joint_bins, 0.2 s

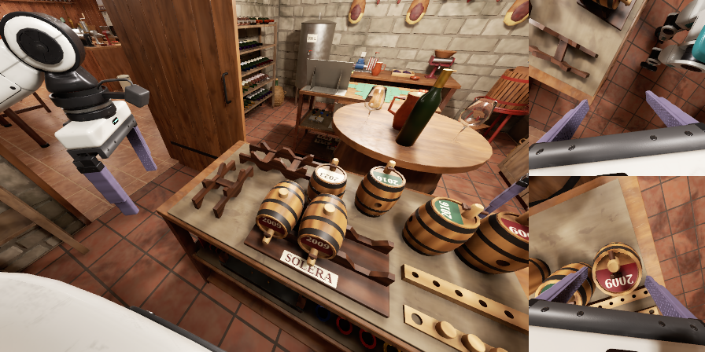R joints 88 46 -80 43 83 -95 33, 577 -486 166, 0 0 -100, -59 -81 0, 128. L joints 74 84 -47 122 104 -114 -20, 320 390 271, 0 0 -100, -86 -50 0, 128. Torso joints 400. Base. Head 20 42. Camera 149 29 555, 70 25 -67, 34 -94 0

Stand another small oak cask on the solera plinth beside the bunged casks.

115 128 130 129 127 139 128 255 128 128 128 128 128 128 128 255 128 128 128 128 128 128
